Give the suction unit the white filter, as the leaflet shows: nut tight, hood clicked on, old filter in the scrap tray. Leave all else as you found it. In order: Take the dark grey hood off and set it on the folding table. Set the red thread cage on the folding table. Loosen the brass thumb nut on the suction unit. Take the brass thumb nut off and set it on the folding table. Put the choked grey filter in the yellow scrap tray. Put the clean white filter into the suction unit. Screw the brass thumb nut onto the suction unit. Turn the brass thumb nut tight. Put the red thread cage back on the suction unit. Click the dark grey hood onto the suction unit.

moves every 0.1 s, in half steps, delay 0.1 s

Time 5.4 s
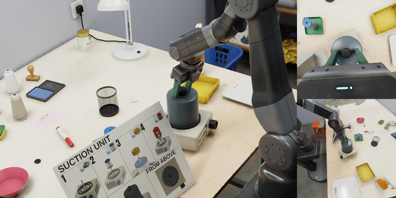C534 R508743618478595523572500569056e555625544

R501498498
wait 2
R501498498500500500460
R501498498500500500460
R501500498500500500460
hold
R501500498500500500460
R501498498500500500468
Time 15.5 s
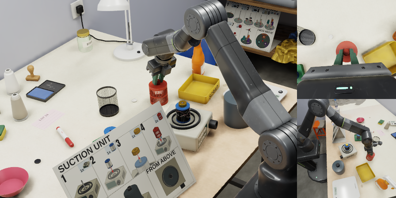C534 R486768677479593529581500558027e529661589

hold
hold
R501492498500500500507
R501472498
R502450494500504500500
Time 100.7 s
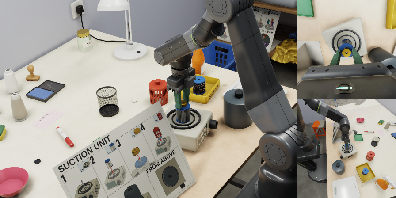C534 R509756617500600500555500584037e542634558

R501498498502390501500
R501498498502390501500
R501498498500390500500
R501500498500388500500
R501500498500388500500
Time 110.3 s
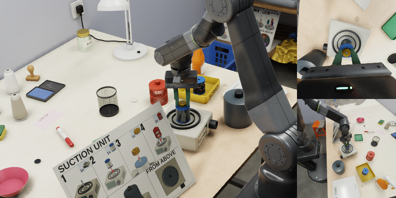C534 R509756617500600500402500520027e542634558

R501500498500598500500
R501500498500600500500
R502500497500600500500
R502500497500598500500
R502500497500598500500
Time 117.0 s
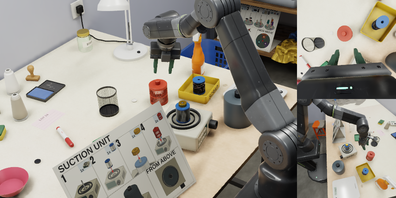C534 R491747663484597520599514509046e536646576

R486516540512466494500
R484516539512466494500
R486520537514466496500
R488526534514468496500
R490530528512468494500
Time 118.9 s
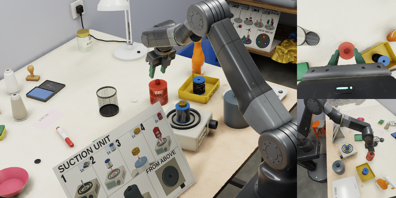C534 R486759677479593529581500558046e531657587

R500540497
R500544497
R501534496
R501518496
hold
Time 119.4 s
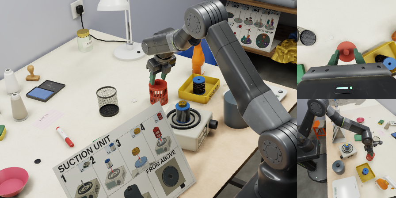C534 R486767677479593529581500558046e529661589

hold
R501498498500500500460
R501498498500500500460
R501498498500500500460
hold
R501498498500500500468
hold
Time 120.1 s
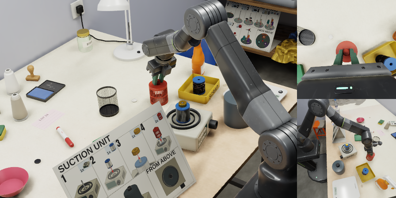C534 R486768677479593529581500558021e529661589

R498496499
R500488497
R501474496
R507448485
R510424472
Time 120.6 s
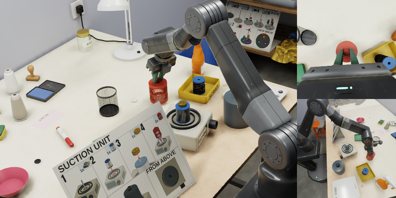C534 R486765677479593529581500558021e529660589

R517416453500498500500
R523422436500496500500
R525428428500496500500
R527434424498496499500
R528440420498496499500
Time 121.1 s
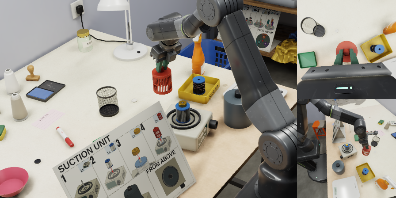C534 R492744662478593529580500560021e538644575

R531444417500496500500
R530448414500494500500
R530452414498494499500
R532456413498494499500
R533460411500494500500
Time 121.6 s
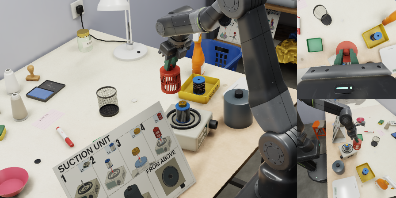C534 R500730640477593528577500564021e550630555

R534466407500492500500
R532478408498492499500
R525502430498494499500
R515522456500496500500
R506520479
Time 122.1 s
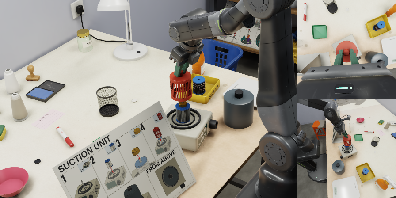C534 R508726618475593527573500568021e563622536

R502506494
R501500498
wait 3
R500500500
hold
hold
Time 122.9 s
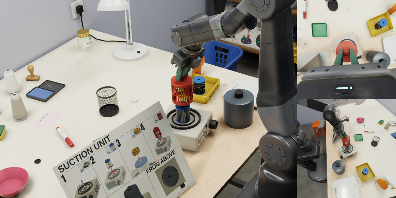C534 R509728617475593526573500569021e564622536

hold
R500520500
R500544500
R500562500
R501568498
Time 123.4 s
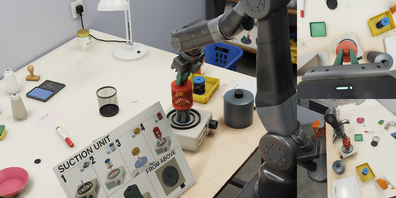C534 R508734617475593526573500569021e561623538

R501562498
R501552498
R501538498
R501526498
hold
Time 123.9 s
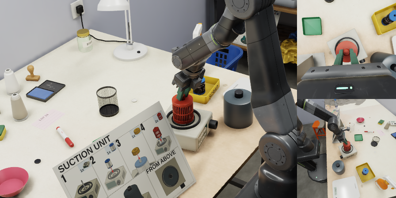C534 R508749617475593526573500569021e554626546

R501502498
hold
hold
R500500497500500500520
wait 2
R500500500
hold
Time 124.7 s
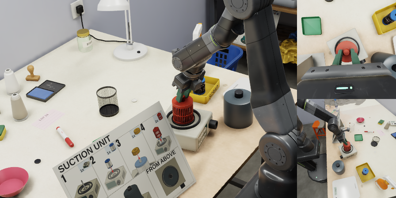C534 R508750617475593526573500569037e553626547

hold
R501486498500500500515
R501462498
R517444504500502500500
R543436514498510499500
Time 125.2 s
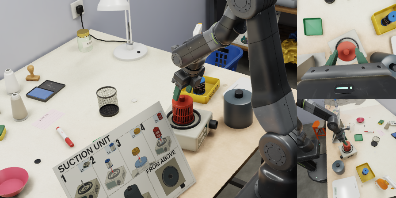C534 R509744617475593526573500569056e555626545

R571446523498518499500
R592470530498522499500
R603492534497526498500
R605504535497528498500
R605514535498528499500
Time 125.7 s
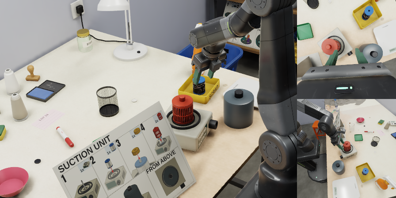C534 R531736625481594528584501554056e565623540

R603522534500528497500
R601532534500526497500
R596542531498526499500
R578552524497522498500
R550556514498514496500
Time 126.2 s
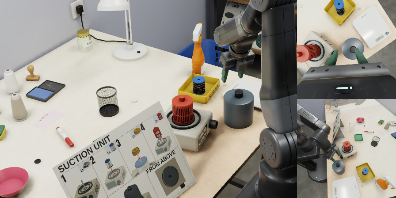C534 R557744634489595530595501532056e568624548

R525544507500506497500
R509520502
hold
hold
hold
hold
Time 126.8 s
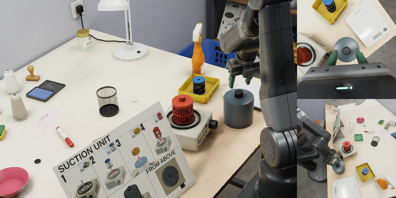C534 R562751636491595530596500528056e568627556

R500522497
R498546496
R500550497
R500538497
R500520497
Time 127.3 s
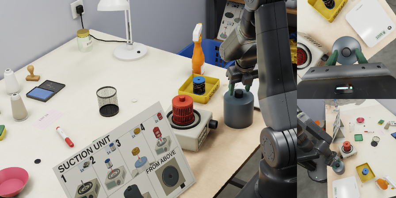C534 R562760636492595530596500528056e566629562

R500506497
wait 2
R500498497500500500460
R498498499500500500460
R500498500500500500460
hold
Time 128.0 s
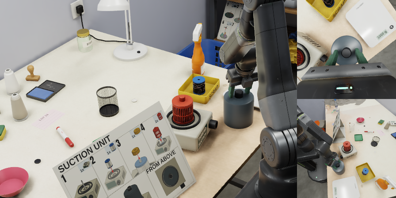C534 R562761636492595530596500528054e565630564

R500500497502500501460
R500500497502500501490
R500494497500500500490
R500486497500500500490
R497460498
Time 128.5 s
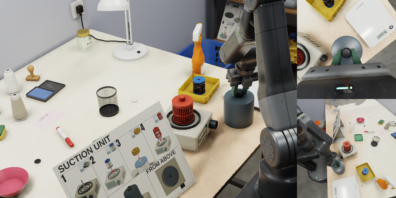C534 R562761636492595530596500528031e565630564

R493428497500498500500
R482406493500496500500
R472400488500492500500
R458402485500488500500
R447408480500486500500
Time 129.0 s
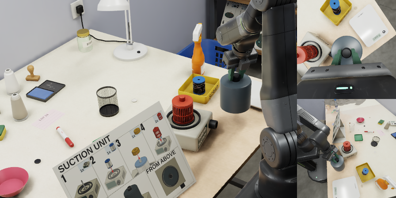C534 R557740634490595529595500532031e569624549

R435416479500484500500
R429424477502482501500
R423432474500480503500
R417436472499478502500
R411442470500476500500
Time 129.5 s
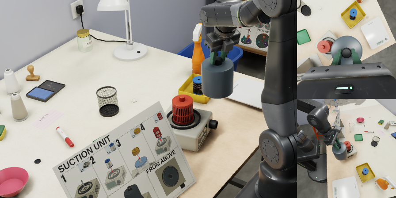C534 R539719628485595528588500547031e571621533

R408450468500476500500
R405464468500474500500
R401478467499474502500
R414500473499480502500
R445528482502486501500
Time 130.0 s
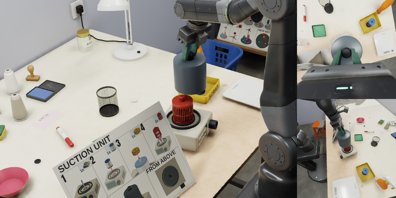C534 R514709619480595523575500566031e570621530

R475536490
R491518495499498502500
R498504499
hold
hold
